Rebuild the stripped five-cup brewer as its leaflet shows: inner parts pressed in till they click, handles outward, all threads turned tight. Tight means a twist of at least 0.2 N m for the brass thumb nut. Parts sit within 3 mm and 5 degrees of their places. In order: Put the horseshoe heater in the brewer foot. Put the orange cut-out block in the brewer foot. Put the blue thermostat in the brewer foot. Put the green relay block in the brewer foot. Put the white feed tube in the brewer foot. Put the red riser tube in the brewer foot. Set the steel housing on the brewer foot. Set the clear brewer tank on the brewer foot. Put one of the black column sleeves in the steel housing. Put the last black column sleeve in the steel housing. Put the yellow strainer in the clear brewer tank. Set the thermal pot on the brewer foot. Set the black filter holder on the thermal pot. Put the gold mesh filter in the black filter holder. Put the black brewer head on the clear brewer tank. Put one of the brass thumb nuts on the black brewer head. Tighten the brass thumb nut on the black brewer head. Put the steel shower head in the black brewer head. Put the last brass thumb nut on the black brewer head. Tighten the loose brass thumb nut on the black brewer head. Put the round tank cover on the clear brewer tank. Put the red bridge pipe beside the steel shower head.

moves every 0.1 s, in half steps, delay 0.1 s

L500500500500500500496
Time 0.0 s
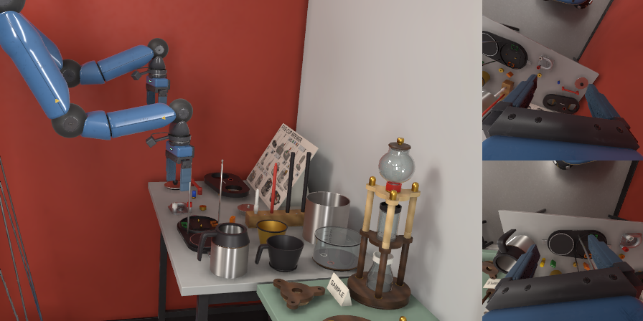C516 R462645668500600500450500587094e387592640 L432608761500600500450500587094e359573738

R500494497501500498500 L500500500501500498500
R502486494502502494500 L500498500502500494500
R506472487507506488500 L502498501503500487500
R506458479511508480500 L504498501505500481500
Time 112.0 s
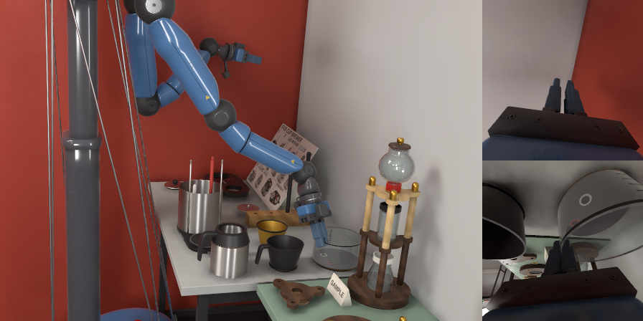C516 R576680646529586459582500557006e492586664 L525561826585521548451500587013e422601768

R492462509500490500500
R485446516501484498500
R476434524501476498500
R468428531498470499500
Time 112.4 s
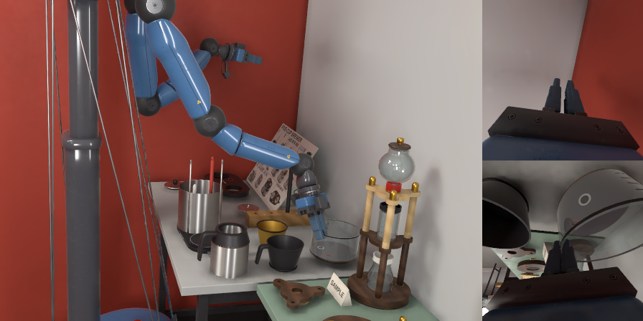C516 R575674648530587460579501562006e482592663 L526561826585521548451499587013e422601768

R467426535498466499500
R467428535500464500500
R466428537501464498500
R466428537501464498500
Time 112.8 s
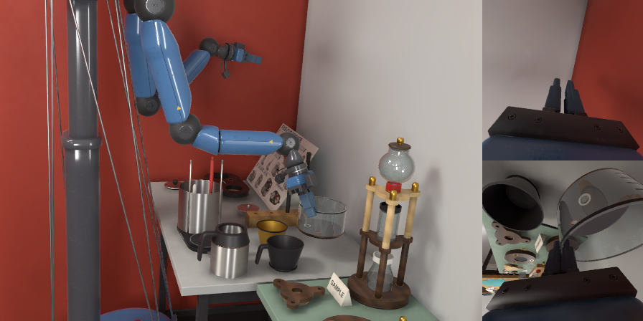C516 R567656656540587470559501581006e465598662 L525561826585521548451500587013e422601768

R466428537498462499500
R466428537498462499500
R464428538501464498500
R464428538501464498500
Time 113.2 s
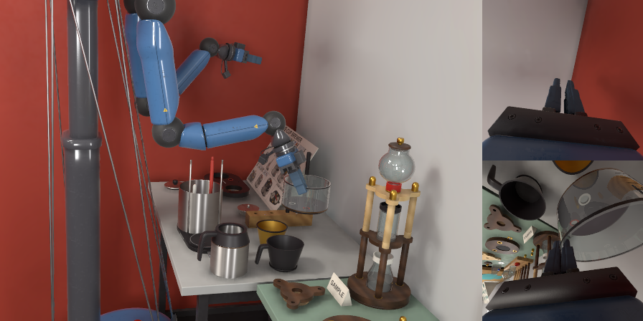C516 R560643663546587481536501593006e453600661 L525561826585521548451500587013e422601768

R464428538500464500500
R464428538500464500500
R464428538500464500500
R464428538501462498500
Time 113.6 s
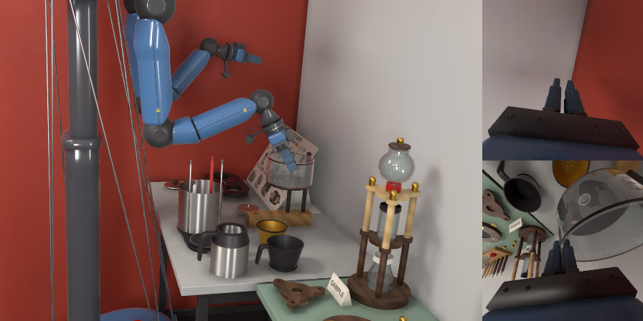C516 R550625672550587496506501600006e447601660 L525561826585521548451500587013e422601768

R463428540503462500500
R464430538502464501500
R468436533500468500500
R472446529501474498500
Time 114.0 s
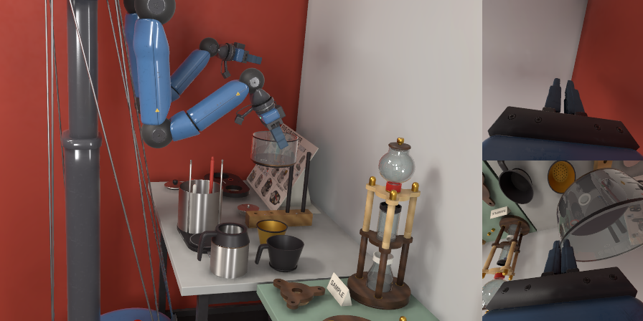C516 R542610681548587511477501597006e447601660 L525561826585521548451500587013e422601768

R481460521501480498500
R490474512500488500500
R495488506502494501500
hold
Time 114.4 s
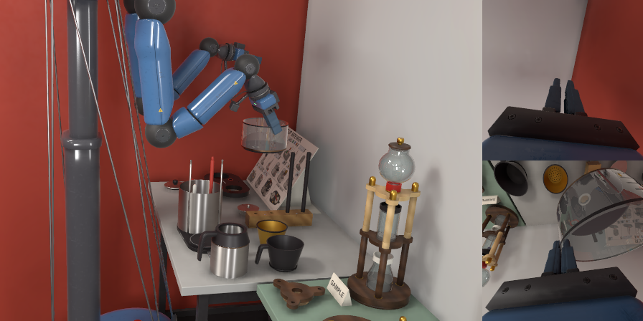C516 R537601685547587518462501592006e449601661 L525561826585521548451500587013e422601768

hold
hold
B496500500
B485500500
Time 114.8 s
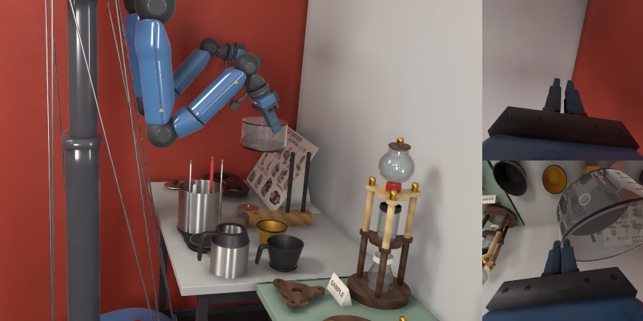C516 R537600685546587519461501592006e450601661 L525561826585521548451500587013e422601768

R497496500 B470500499
B457501499
B448501499
B444500498
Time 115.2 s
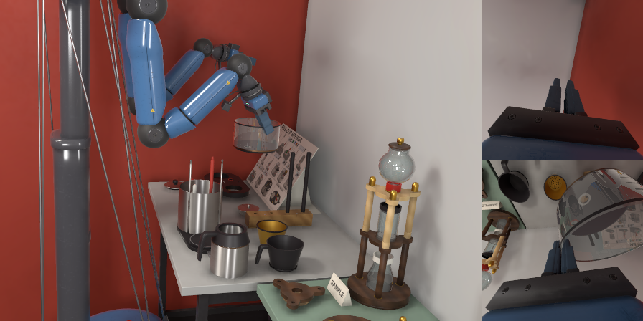C516 R528601683546587519461500592006e439601658 L517562824585522548451499587013e412601765

B446500498
B454500499
B466500499
B481500499
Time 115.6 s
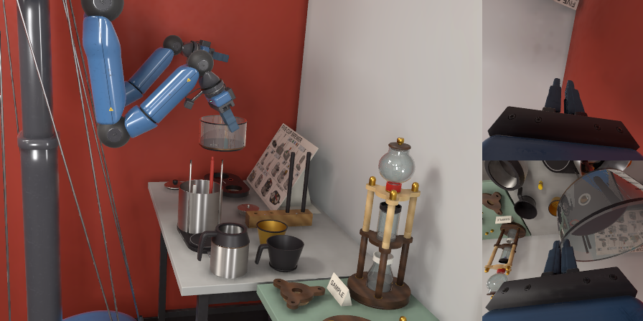C516 R501599675547586519462501592006e416601652 L490560816586520548451500587013e389601759

R515506504
hold
hold
hold
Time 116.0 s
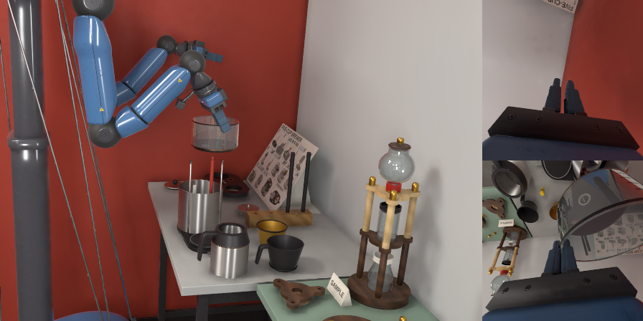C516 R498600674547586519462501592006e411601651 L487561815586521547452500587013e384601758

hold
hold
R491498505500498500500 B500500500
R491504518500494500500
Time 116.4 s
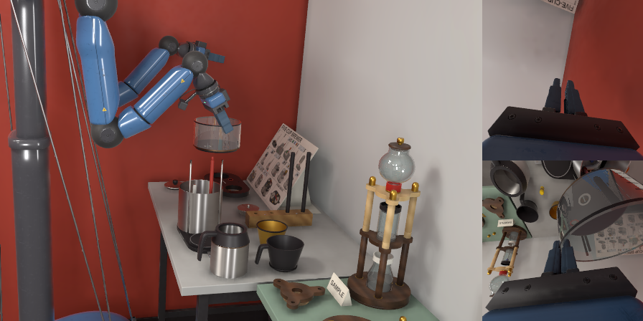C516 R498600675546587519462501592006e411601651 L488561815585521548452500587013e385601758

R490512535502490501500
R484518549502486501500
R472520557500482500500
R467520558501480498500
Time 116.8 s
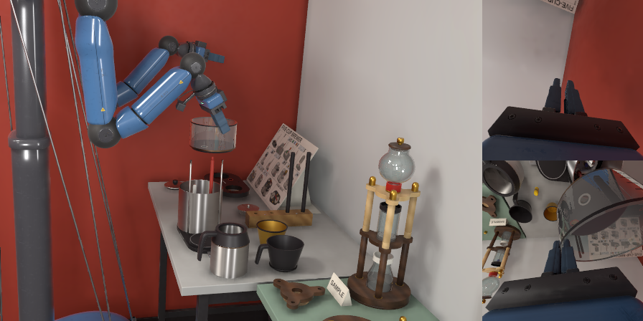C516 R496602680545587521457500590006e409601651 L488561815585521548452500587013e385601758

R470518550503482500500
R478516537502488501500
R491514521502494501500
R497510510502496501500
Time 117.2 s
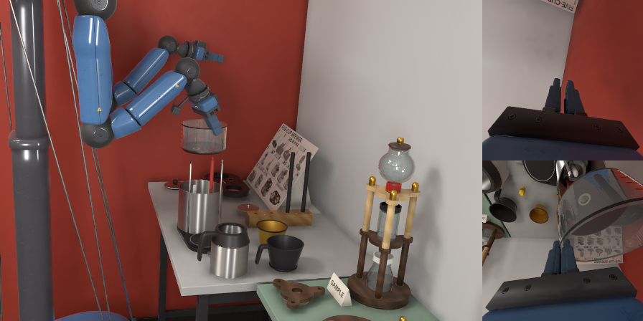C516 R490607693542586527445501583006e405601650 L488561815586521548451500587013e385601758

hold
R500500500
hold
hold
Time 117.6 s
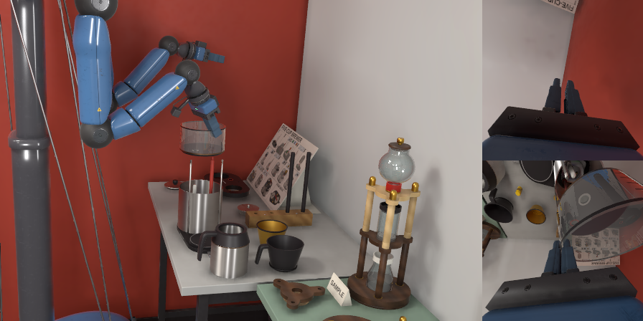C516 R490609694541587528443500582006e404601649 L488561815585521548452500587013e385601758

hold
hold
R502502501
R502504501
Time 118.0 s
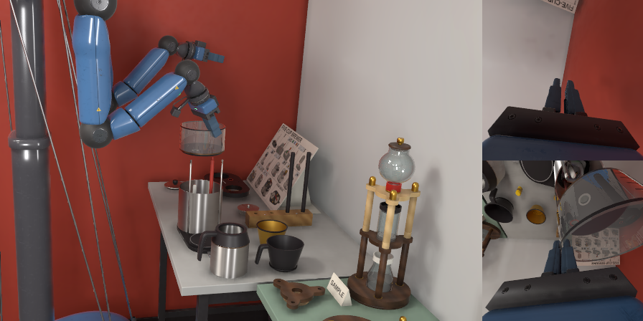C516 R490609694541587528443500582006e404601649 L488561815585521548452500587013e385601758

R502512501503500500500
R502520504504498501500
R500530503
R500536500
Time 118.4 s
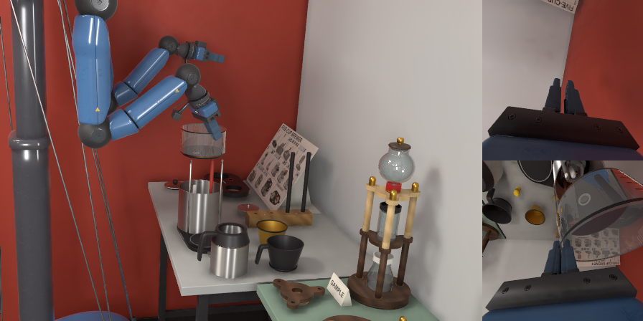C516 R490612694541586530443499582006e403601649 L488561815585521547452500587013e385601758

R501542498
R500544500
R500544500
R498544499
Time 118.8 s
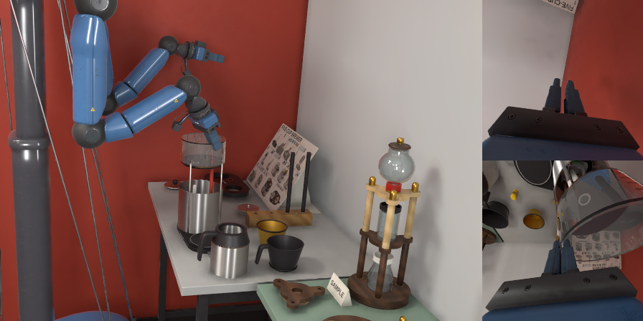C516 R491621695541586530443499582006e399601647 L488561815585521547452500587013e385601758

R498542499
R500538500
R499530502
R497518500
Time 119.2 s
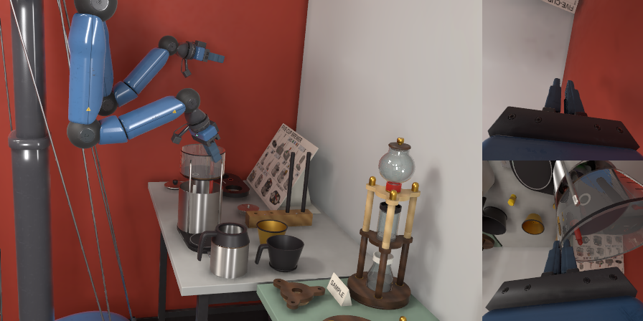C516 R491630694541586530443499582006e396601646 L488561815585521548452500587013e385601758

R498508499
hold
hold
hold
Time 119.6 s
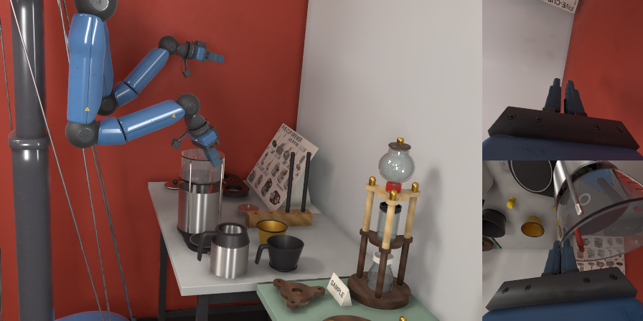C516 R491634694541586530443499582006e395601645 L488561815585521548452500587013e385601758

hold
hold
R499496502
hold
R500498500
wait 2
R500500500
R500504500
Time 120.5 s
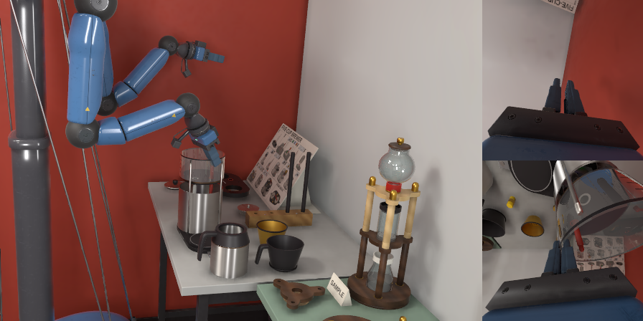C516 R491633695541586530442499582006e395601645 L488561815585521548452500587013e385601758

R497510500
R497514500
R498516499
R498518499
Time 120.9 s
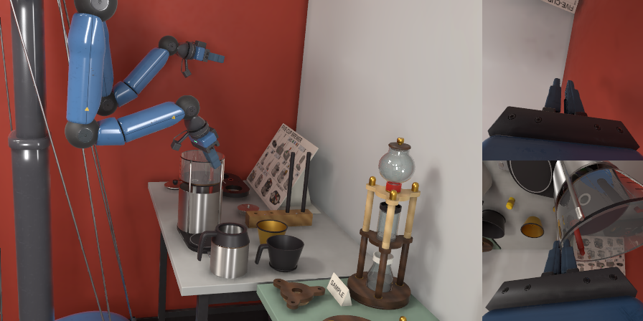C516 R491635695541586530443499582006e395600645 L488561815585521548452500587013e385601758

R500518500
R499518502
R497518500
R498516499
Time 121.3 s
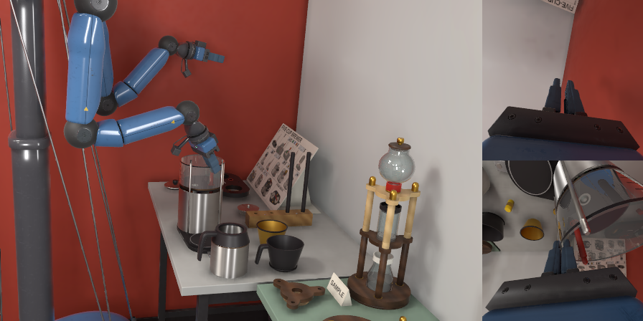C516 R491639695541586530443499582006e394600645 L488561815585521548452500587013e385601758

R500512500
R500508500
hold
hold
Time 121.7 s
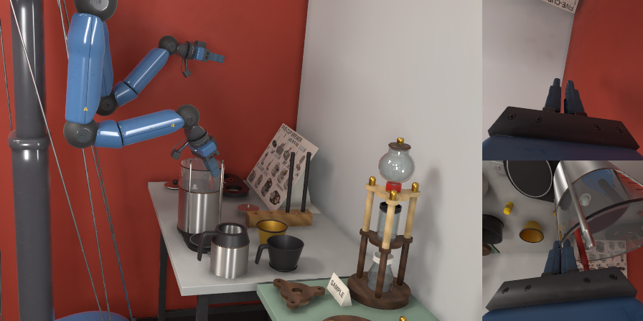C516 R491642695541586530442499582006e394600645 L488561815585521548452500587013e385601758

hold
R500502500500500500510
R500500500500500500507
hold
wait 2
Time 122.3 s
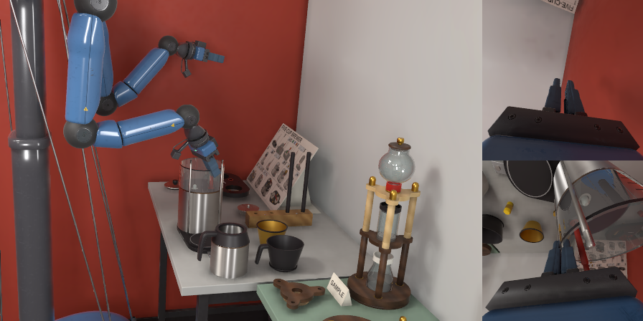C516 R491642695541586530442499582011e394600645 L488561815585521548452500587013e385601758

hold
R498498499
hold
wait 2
R500490500 L508506491499502502517
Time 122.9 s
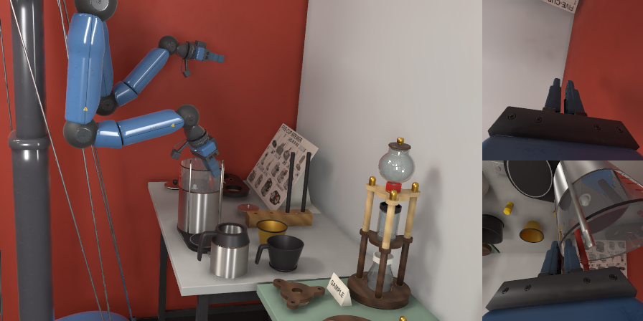C516 R491642695541586530442499582013e394600645 L488561815585521548452500587013e385601758

R500478500 L518514481497506503500
R503458497501502498500 L532526464497510507500
R505442491501504498500 L544536448496512512500
R512428479504508495500 L557546435494516513500
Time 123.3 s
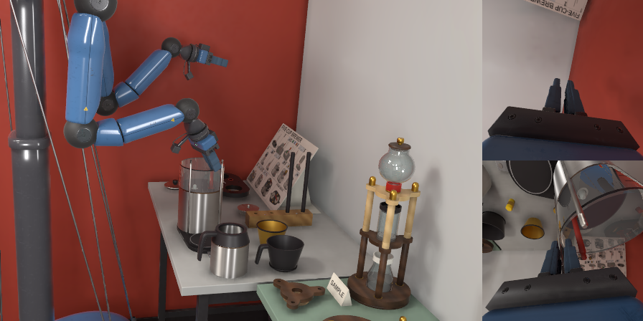C516 R491637694541586530443499582013e394600645 L492564811587524544455500589013e386600758

R520422462506512489500 L564554426493520515500
R529424444508518483500 L565554422493520515500
R535428431511524480500 L565554422495520516500
R537430422510526478500 L565554422495522516500
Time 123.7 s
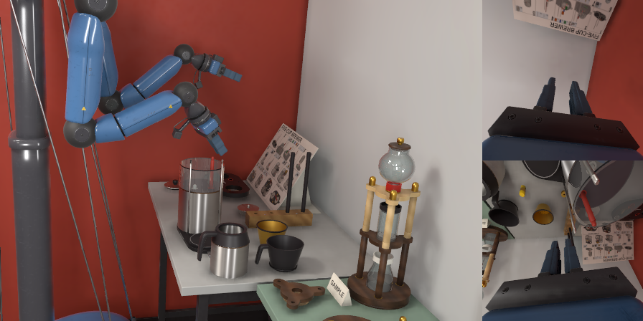C516 R496619684553580529453499588013e394600646 L507577793588537529469499595030e391600758

R539432419509526476500 L564554420495522516500
R539432419509526476500 L563554422496520517500
R539430419507528475500 L564554423498520519500
R541430417504528475500 L564554423496520517500
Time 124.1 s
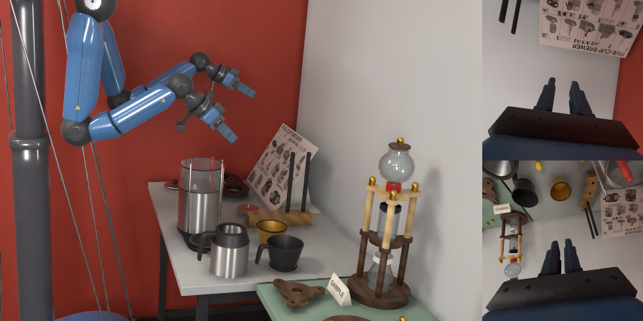C516 R504604666571567522471499596013e391600648 L522589776586549514484499599030e400598757

R541430417504528475500 L563554425497520516500
R539430416503528474500 L563554425499522517500
R538430415503528474500 L563554425499522517500
R538430415500526474500 L561554424499520517500
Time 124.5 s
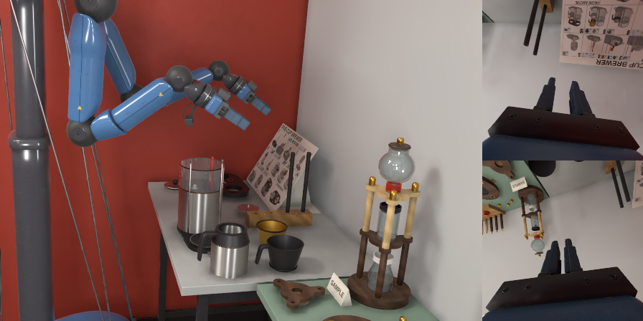C516 R513588648585551507492500600013e395601650 L536601759580560500500499600030e412594755

R535430415500526474500 L561554424501520518500
R535428415498528473500 L563552425502520517500
R535430415497528475500 L560550428502520517500
R530438424495524478500 L555546434503518515500
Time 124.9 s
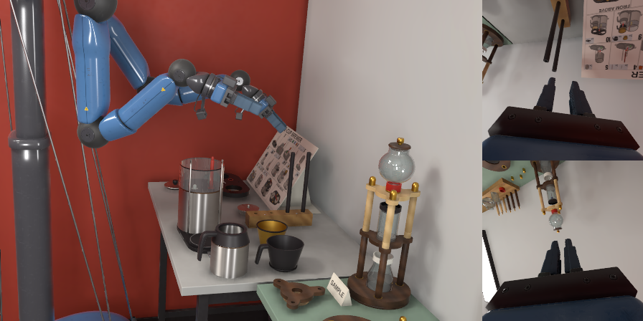C516 R521572629593534489512500599013e403601649 L550614742570570489515500599030e427586752

R526448436495520481500 L547540445503516512500
R516462454496516486500 L531528461501510508500
R508474473499510492500 L518514478501506506500
R502486488 L508504491
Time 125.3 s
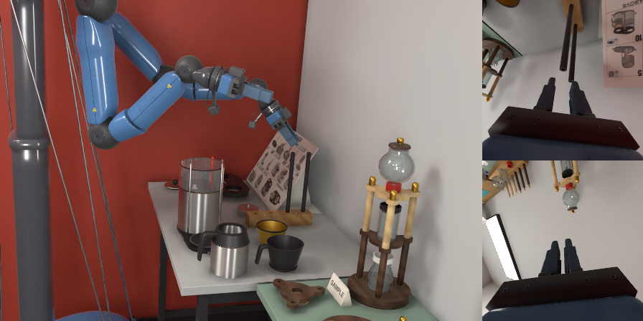C516 R526562616594522475525500597013e410601647 L559622731563576484525500597030e441574748

R498494496498502499500
hold
L499500502
hold
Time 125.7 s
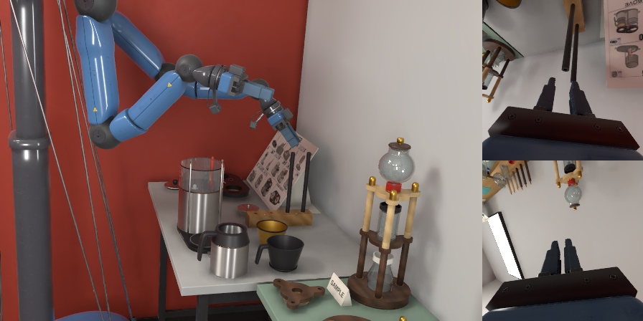C516 R526561615594521474527500596013e412601647 L559622730562577484526500597030e443572747

hold
R500502500
R500502500
hold
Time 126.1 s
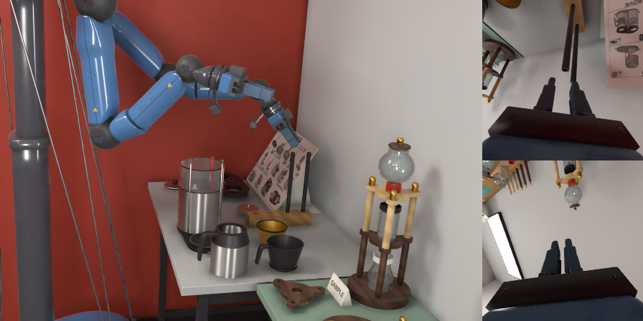C516 R526562615594521474527500596013e411601647 L559622730562577484526500597030e443572747

hold
L500506500
L500514500
L500522500
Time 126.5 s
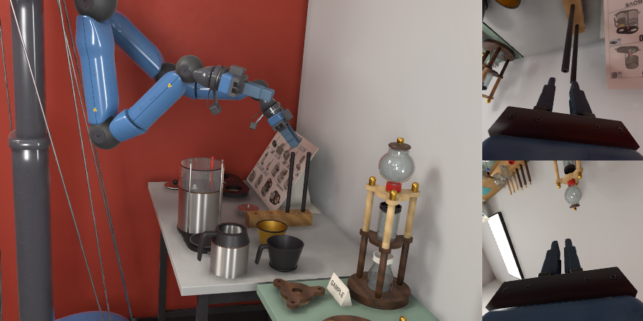C516 R526562615594521474527500596013e411601647 L559622730562577484526500597030e443572747

L500526500
L499522502
L499516502
hold
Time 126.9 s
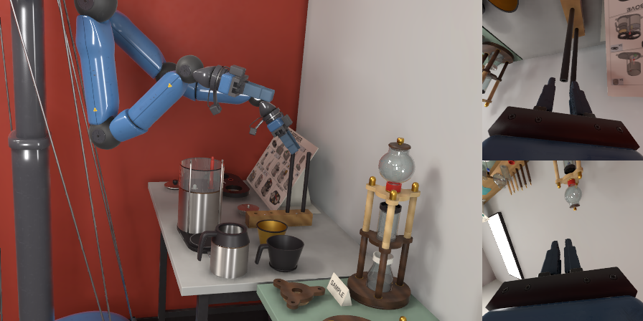C516 R526562615594521474527500596013e411601647 L559628730562577484526500597030e444571747

hold
hold
L500500500500500500470
hold
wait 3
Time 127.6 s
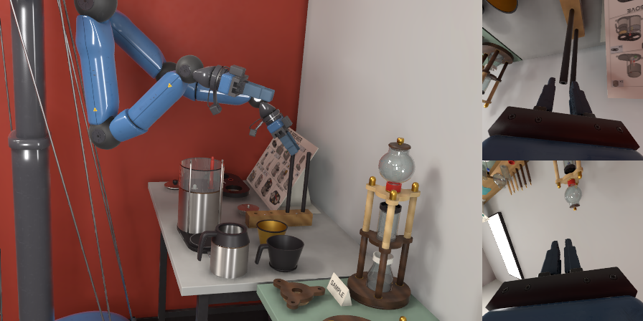C516 R526562615594521474527500596013e411601647 L559629730562577484526500597030e444571747

hold
hold
hold
hold
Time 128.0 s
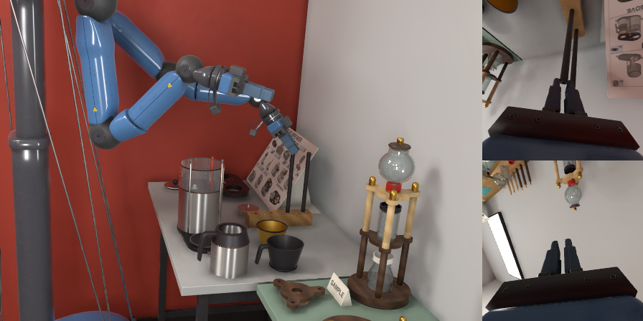C516 R526562615594521474527500596013e411601647 L559629730562577484526500597013e444571747

hold
L500490500
L500478500
L498460499
L498444499
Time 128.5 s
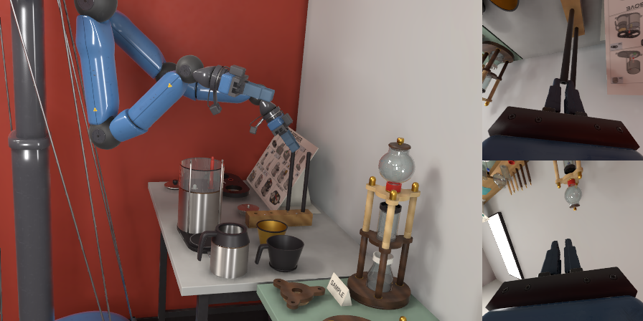C516 R526562615594521474527500596013e411601647 L559625730562577484526500597013e444571747

L498432499
L494424498500502500500
L482424491
L469430481500504500500
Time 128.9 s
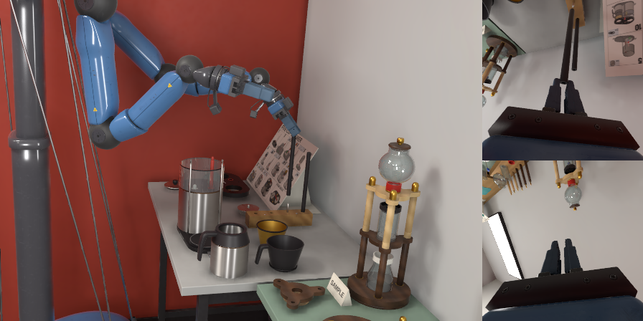C516 R526562615594521474527500596013e411601647 L558610730562577483527500596013e443573747

L453436470500506500500
L436442462500508500500
L425446456500510500500
L422448453500510500500
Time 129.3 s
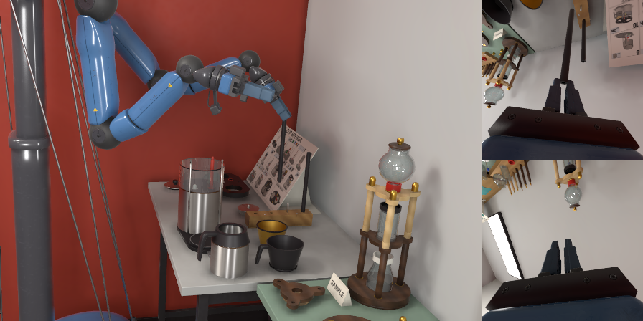C516 R526562615594521474527500596013e411601647 L547596723561577480531500595013e437578745

L422448453500510500500
L422448453500510500500
L421448452499512502500
L421450452499512502500
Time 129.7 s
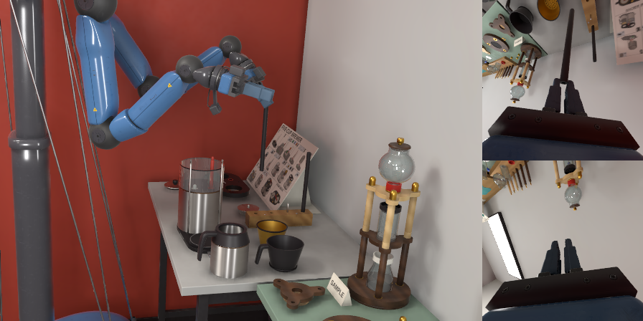C516 R526562615594521474527500596013e411601647 L529584713560576476538499592013e430583742

L422448453500510500500
L421448452502510501500
L424448452502510501500
L425452453500510500500
